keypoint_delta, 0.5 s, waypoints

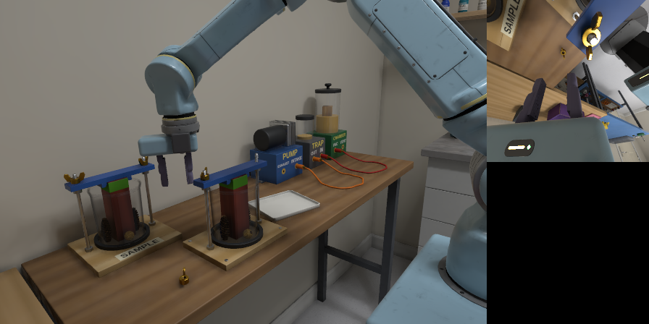R -119 203 606, 2 100 -1, 99 -2 14, 36. Base. Camera 406, -1 28 96, 100 4 0

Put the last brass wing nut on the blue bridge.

R485602472496497484483501524 B500500500
